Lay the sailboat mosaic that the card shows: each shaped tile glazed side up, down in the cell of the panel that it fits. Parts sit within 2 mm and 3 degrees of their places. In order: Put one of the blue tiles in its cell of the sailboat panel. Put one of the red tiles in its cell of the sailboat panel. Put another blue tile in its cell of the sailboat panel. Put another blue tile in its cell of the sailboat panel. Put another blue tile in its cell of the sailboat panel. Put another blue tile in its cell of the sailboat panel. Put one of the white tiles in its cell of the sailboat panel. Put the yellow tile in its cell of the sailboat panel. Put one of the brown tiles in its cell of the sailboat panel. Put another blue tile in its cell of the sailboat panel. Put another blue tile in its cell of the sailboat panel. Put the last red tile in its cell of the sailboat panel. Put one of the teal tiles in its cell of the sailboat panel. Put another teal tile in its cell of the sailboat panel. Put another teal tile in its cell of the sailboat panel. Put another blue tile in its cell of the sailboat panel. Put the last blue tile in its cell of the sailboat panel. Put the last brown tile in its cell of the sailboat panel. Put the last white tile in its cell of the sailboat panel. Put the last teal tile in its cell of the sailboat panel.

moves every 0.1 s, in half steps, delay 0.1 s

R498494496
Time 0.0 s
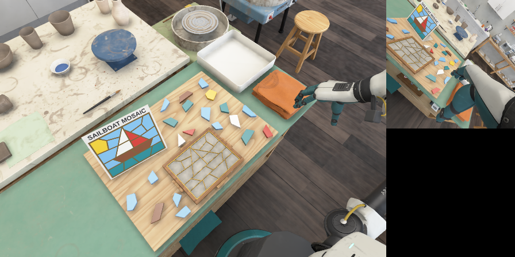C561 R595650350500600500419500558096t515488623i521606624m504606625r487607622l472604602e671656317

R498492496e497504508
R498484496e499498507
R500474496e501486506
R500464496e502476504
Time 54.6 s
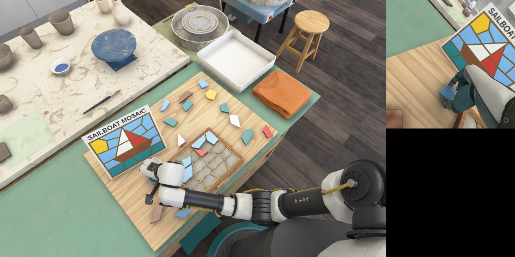C561 R460724323499600502416498555020t515521624i515567626m506544571r490540564l479539557e557686285

R501464497t501516497i502485496m500500497r500500497
R503460501498496501500m500500497r500500497l500500498
R518464512498480501500m500500497r500500497l500500498
R535474526500462500500
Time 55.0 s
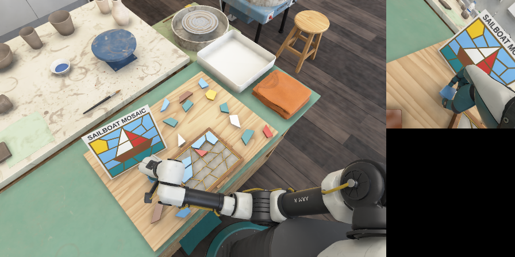C561 R460718323498600501416498554020t515521624i515567625m506544568r491540560l479540554e557685286

R555486537500442500500m500500497r500501498l500501498
R566492543500428500500
R573494543500422500500
R573494538498422501500m500501498r499501499l500501499
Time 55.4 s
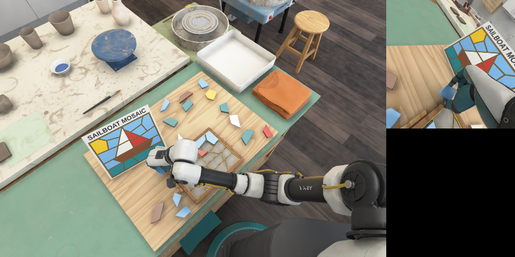C561 R470715331498600501402498518020t515521624i515567625m506544564r491541558l479541552e569686304

R574494536498422501500
R577496537498422501500
R579496538497424499500r500501499
R583496541497426499500
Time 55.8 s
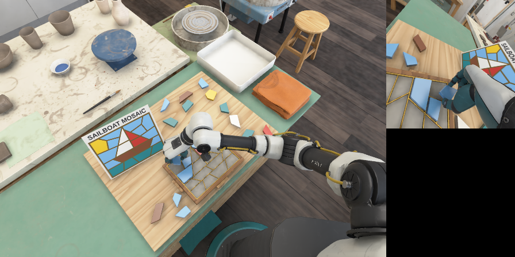C561 R485715339498600500407498462020t515521624i515567625m506545563r490541557l478542551e585673332

R587496545497426499500
R588496549500428500500
R581494548498436501500
R570496542497446499500
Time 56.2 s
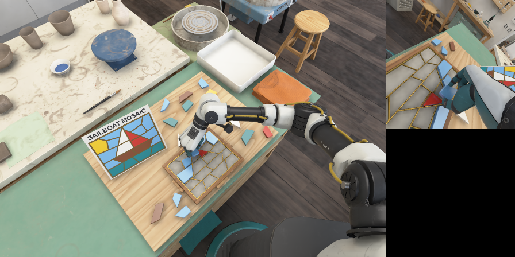C561 R503715348498600499439498420020t515521624i515567625m506545563r490542556l478542551e592655348

R553500532499462498500
R535504522499474498500
R520510511
R507512501
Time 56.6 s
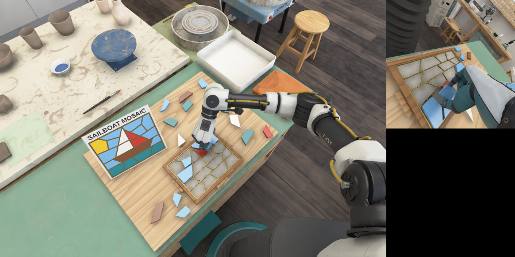C561 R515715356499600498466497406020t515521624i515567625m506545563r490542556l478542551e592650352

R501508497
hold
hold
hold
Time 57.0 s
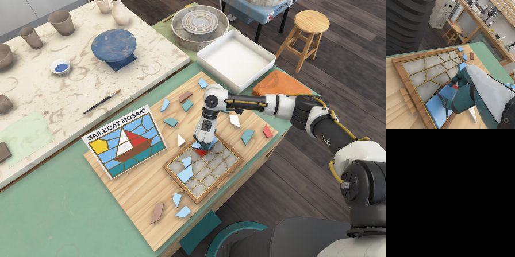C561 R515718356499600497467497406020t515521624i515567625m506545563r490542556l478542551e591652351

R501500497502498499500
R500504496
R499502494
R500498496
hold
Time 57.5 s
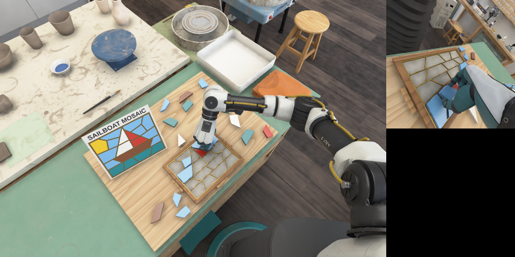C561 R515719356500600498468498405020t515521624i515567625m506545563r490542556l478542551e591653350

hold
R501498497501502502500t501509499i501492499
Rt501500500i500499500
R501498497t500498500i500502500
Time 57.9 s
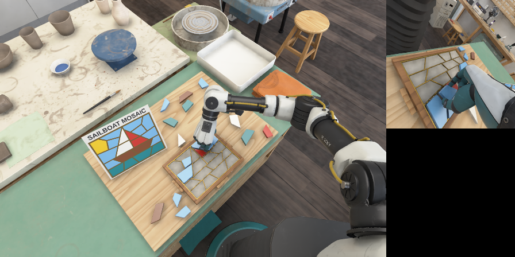C561 R516719355499600498467498406021t515521625i515568626m506545563r490542556l478542551e591652350

R499496498t500496500i500504500
R499492498t500495500i501508500m500499503r500499502l500499501
R499486498m500499506r500497503l501497503
R499482498t500501500i500504500r500499506l500498505
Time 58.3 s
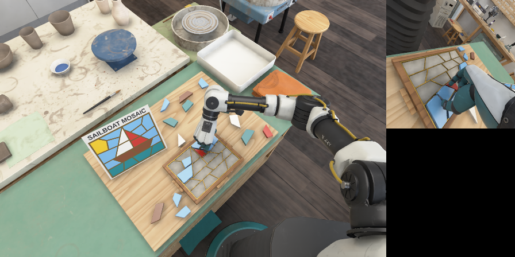C561 R516718356499600498467498406028t515516625i515574626m506544564r490541557l478541551e592652351

R495478498500504500500m500500506r500499504
R474482505499522498500m500500506r500499503
R450486515499544498500r500500502l500501503
R421494523498568501500i500499500m500500503r500500502
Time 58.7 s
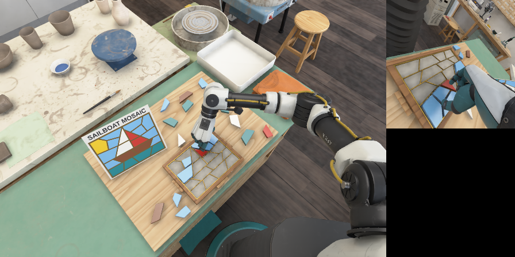C561 R512715357500600498457498410027t515518625i515576626m506544572r490539562l478539556e592650352

R406500529501580502500r500500502l501500502
R410502528501576502500r500500502
R423500524501566502500l500500501
R444500517501550502500r500501501l500500501
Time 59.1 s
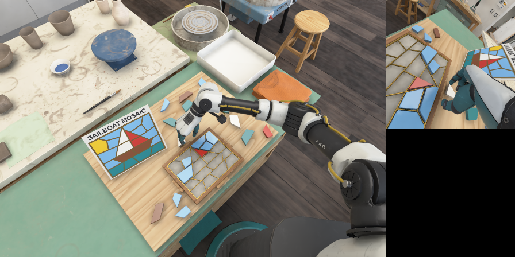C561 R494715363498600498418497444027t515518625i515575626m506544574r490540565l479540558e586657347

R463500511501534502500r500501501
R483498505503518501500
hold
hold
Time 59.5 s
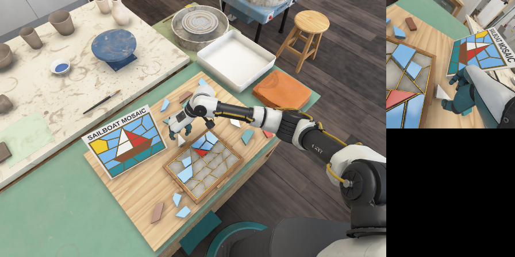C561 R487715365497600499407497462027t515518625i515575626m506544574r490540566l479540559e582661344

hold
hold
R499518498t500505500i500492500
R499536498500498500500
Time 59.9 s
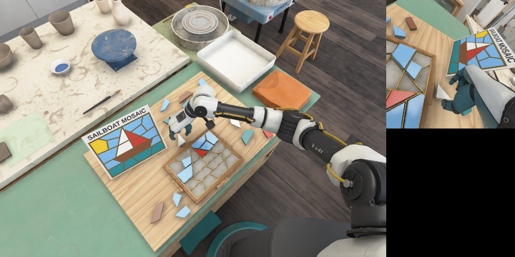C561 R487716365497600499407497462026t515518625i515575626m506544574r490540566l479540559e582661343

R499538498t500505500i500492499
R499526498t500505500i500492499
R501516497t500505500i500493500
R501508497t500505500
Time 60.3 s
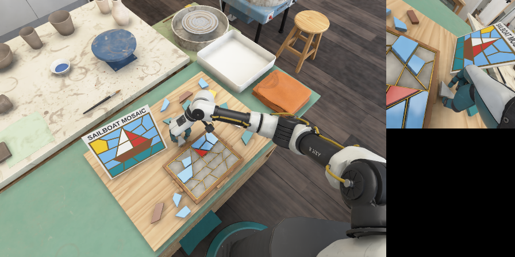C561 R487724365497600499408497461015t515524625i515565625m506544574r490540566l479540559e579665340

Rt500505500i500501500
Rt501504499i501495498
Rt501508498i502490497m500500498r500500498l500500498
Rt501510497i502487496m500500497r500500497
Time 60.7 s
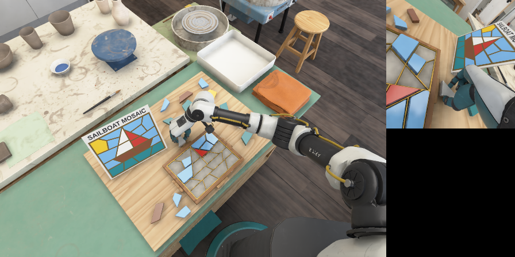C561 R487724365497600499408497461012t515527625i515563626m506544574r490540566l479540559e579665340

R501496497m500500497l501500497
R501494497t501512497i502488497m500500497r500500497
R502484499m500500497r500500497l501501498
R501474497m500500497l500500498
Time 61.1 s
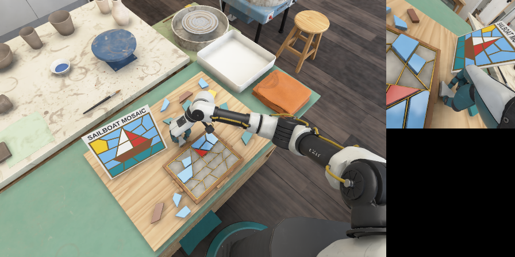C561 R487724365497600499408497461011t515527624i516562625m507544570r490540562l479540556e579665340

R501464497t501513497i501488496m500500497r500500497l500500498
R504460494m500500497l500500498
R521464473m500500497r500501497l500501498
R543474449500498500500
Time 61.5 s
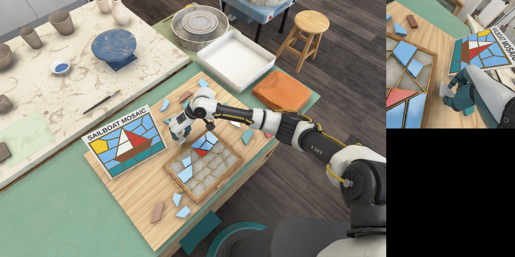C561 R488717365497600499408497461011t515527624i515561625m507544566r491540559l479540554e581663342

R557484430500496500500m500500497r499501498l500501498
R556490424
R546498435498498501500
R530504454498498501500m500501499r500501499
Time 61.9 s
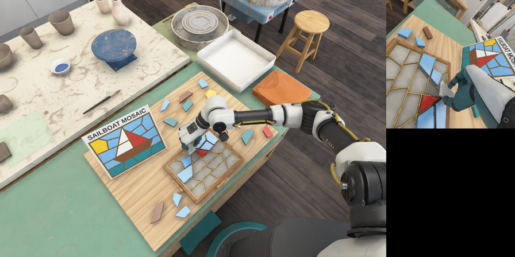C561 R499715351497600499409497460011t515527624i515561625m507544563r490541557l478541552e597654348

R514510477
R503514492
hold
hold
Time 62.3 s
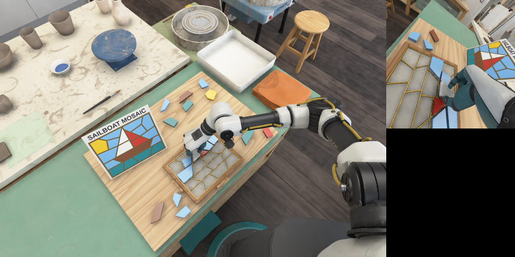C561 R502717347497600499409496459011t515527624i515561625m507545563r490542556l478541551e602653349

hold
R499498498
hold
R497500497
R495502498502504499500
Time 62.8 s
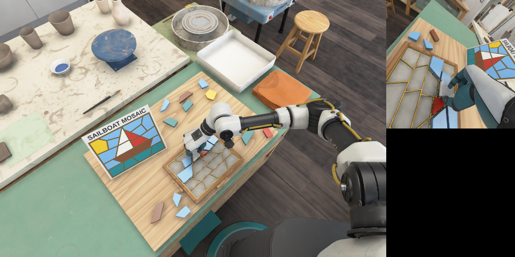C561 R502718347497600499409497459011t515527624i515561625m507545563r490542556l478541551e602653348

hold
hold
R499498498500502500500
hold
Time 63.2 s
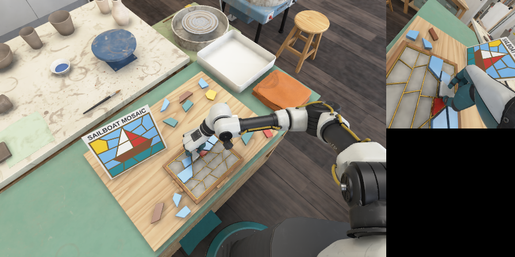C561 R501718347497600499408497461011t515527624i515561625m507545563r490542556l478541551e602655347

hold
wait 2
R498498496
hold
hold
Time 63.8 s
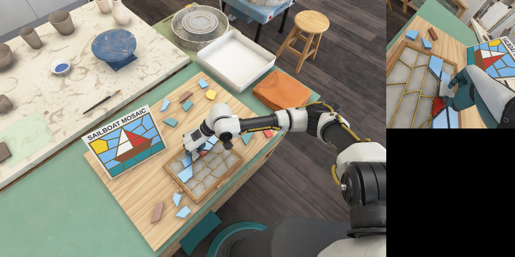C561 R501719347497600499408497462011t515527624i515561625m507545563r490542556l478541551e602656347

hold
Rt501507498i501494498
R497498499t500501500i500499500
Rt500498500i500502500
Rt500496500i500504500
R501492497t500490500i500512500m500500502r500499502l500499502
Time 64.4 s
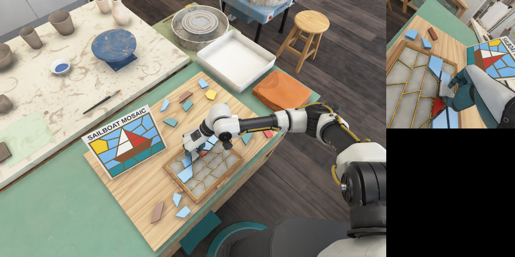C561 R501719347497600499408497462013t515526625i515563626m507545563r490542556l478541551e601656346

R501488497t500478499i500524499m500498506r500497503l500499504
R498482496t500480500i500524500m500499506r500499506l500499503
R498480501500502500500t500487500m499500506l501499505
R499480524500518500500i500506500m499500506r500499503
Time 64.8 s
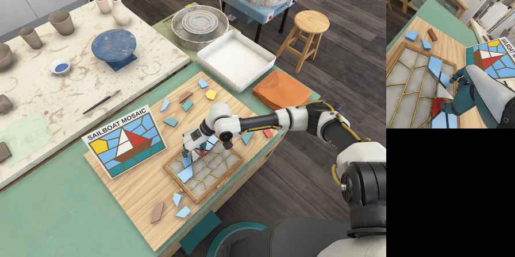C561 R501717347497600499408497462042t515508624i515584625m507544568r490540560l478540554e602654348

R501486552500536500500r500500502l501499504
R502492580500554500500m500499503r500500502l500500502
R500496598500568500500r500500502
R503496608502576499500r500500502l500500501
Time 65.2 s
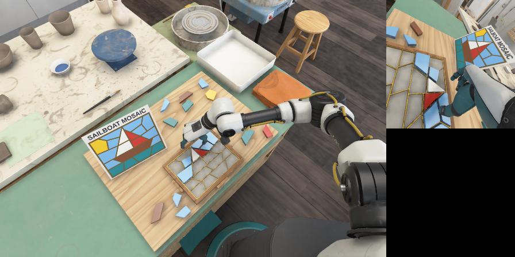C561 R501714357497600499401497484049t515503625i515590626m506544573r490540564l479539559e603647351

R505498609502580499500
R510498609502582499500
R512498608502584499500
R519498610502588499500
